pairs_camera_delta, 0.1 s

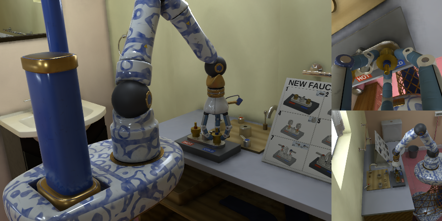R 184 89 1235, 6 95 30, -24 31 -92, 31, tips 0 -23 146, 21 11 147, -19 13 146. Base. Camera 539, -7 -95 -30

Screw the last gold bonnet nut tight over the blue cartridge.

position x=+0 y=+0 z=+0 rotation rx=+0.0 ry=-0.3 rz=+0.0 grip=-7 thumb thumb_x=+0 thumb_y=+0 thumb_z=+0 index index_x=-2 index_y=+0 index_z=+0 middle middle_x=+1 middle_y=-1 middle_z=+0 | base forward=+0 left=+0 turn_left=+0.0
